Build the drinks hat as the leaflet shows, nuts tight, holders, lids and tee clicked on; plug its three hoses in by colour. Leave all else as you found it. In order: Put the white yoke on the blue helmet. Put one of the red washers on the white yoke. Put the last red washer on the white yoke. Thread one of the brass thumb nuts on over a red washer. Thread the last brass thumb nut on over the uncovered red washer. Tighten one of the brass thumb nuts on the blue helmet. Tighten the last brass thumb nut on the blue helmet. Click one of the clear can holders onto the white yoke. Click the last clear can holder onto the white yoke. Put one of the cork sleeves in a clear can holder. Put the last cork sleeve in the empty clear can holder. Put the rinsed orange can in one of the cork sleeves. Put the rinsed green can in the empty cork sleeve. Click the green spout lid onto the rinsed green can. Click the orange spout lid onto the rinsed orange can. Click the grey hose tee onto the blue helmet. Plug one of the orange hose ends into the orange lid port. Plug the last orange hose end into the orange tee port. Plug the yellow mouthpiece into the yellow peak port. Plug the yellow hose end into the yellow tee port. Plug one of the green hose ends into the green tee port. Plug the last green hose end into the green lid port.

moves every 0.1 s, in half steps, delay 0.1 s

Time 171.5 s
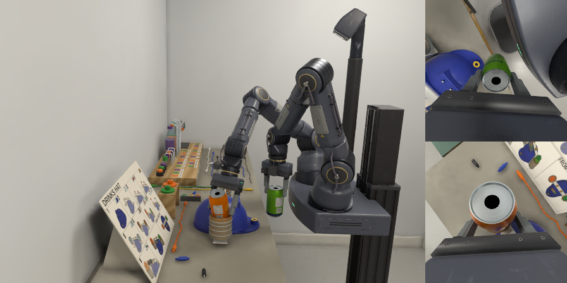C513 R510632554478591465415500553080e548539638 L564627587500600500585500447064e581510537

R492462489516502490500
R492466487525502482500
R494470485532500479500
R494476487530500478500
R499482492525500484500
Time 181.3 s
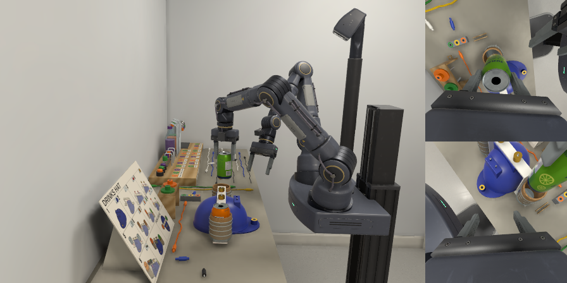C513 R551618629474587458415500553078e606512693 L515603628501600499592499461064e555525564

L495530503
R502498498 L500516498
hold
L502498498
hold
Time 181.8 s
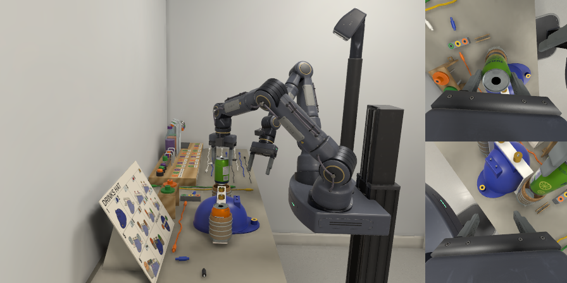C513 R551618629474587458415500553078e606512693 L512609630500600500593500462064e552528566

hold
hold
R503498496 L503498496
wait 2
R500500498
hold
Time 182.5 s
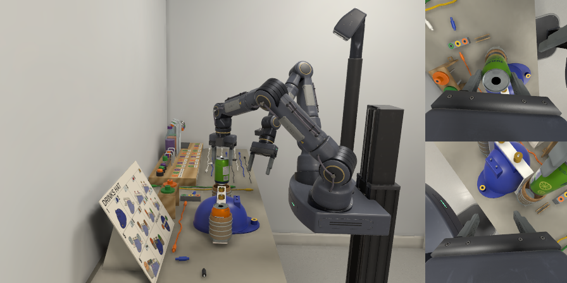C513 R551618629474587458415500553078e606512693 L513609630500600500593500462064e553527566

hold
R502498498 L502502500498500502500
L502506500494500501500
L502510502491500503500
L502510500493500503500
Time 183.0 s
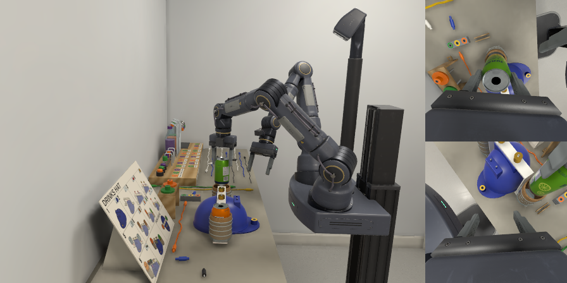C513 R551618629474587458415500553078e605512693 L512610630500600497593499463064e552528568

L502510500493500503500
L502510500
L504510503496500501500
L504510501496500501500
L504510501
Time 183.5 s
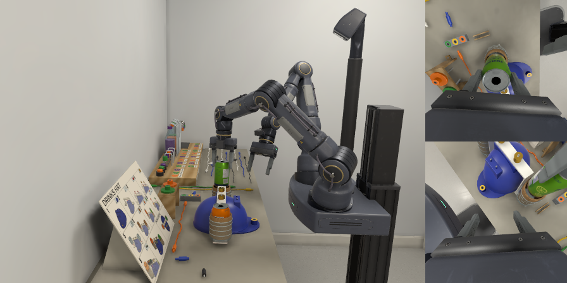C513 R551618629474587458415500553078e605512693 L513613631498600492593499463064e552529571

L502510498500500502500
L502508498
L502506500
L504504503
L502506500502500498500
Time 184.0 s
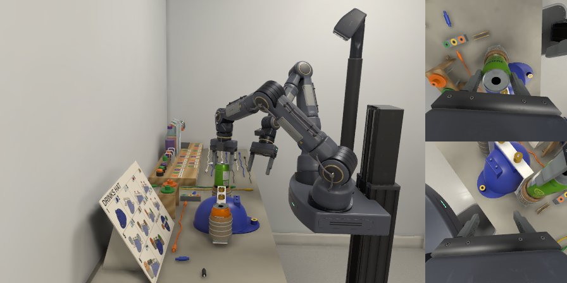C513 R551618629474587458415500553078e605512693 L513616631497600492593500462064e552530573

L501508496505500497500
L499508492507500497500
L500506490509500497500
L499504492509500497500
L499504492509500497500
